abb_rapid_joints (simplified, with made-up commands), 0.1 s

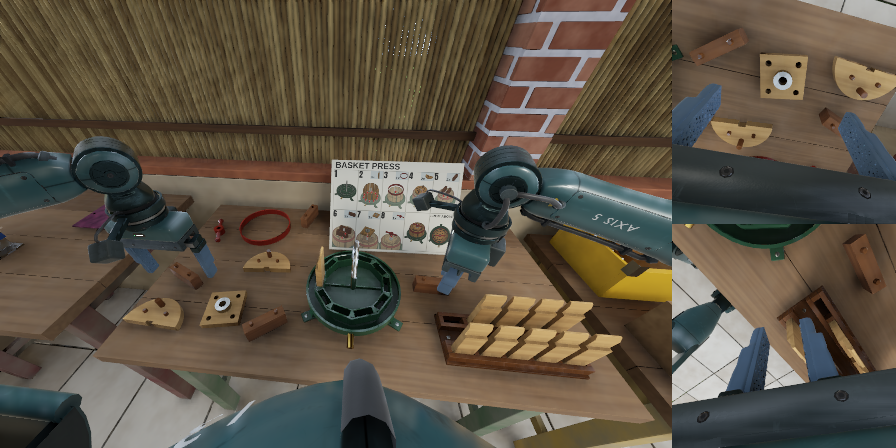R joints 83 49 -76 121 -90 99 6, 382 -171 233, 1 1 -100, 91 -41 1, 30. L joints 114 77 -110 123 96 -90 45, 359 329 235, 0 0 -100, 0 100 0, 110. Torso joints 436. Base. Camera 114 8 574, 76 7 -64, 9 -100 0
T_ROB_R: MoveAbsJ [83.0,48.5,-75.9,121.1,-89.9,99.0,6.0], v10, fine, tool0;
T_ROB_R: g_MoveTo 30.0;
T_ROB_L: MoveAbsJ [114.1,77.2,-109.9,123.1,96.4,-90.1,44.9], v10, fine, tool0;
T_ROB_L: g_MoveTo 110.0;
Set_torso [436.0];
Set_base [0.0,0.0,0.0];

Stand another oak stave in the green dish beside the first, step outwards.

T_ROB_R: MoveAbsJ [77.0,60.4,-77.6,126.4,-94.6,94.2,-15.5], v500, fine, tool0;
T_ROB_L: MoveAbsJ [114.0,77.2,-109.9,123.0,96.3,-90.1,44.9], v10, fine, tool0;
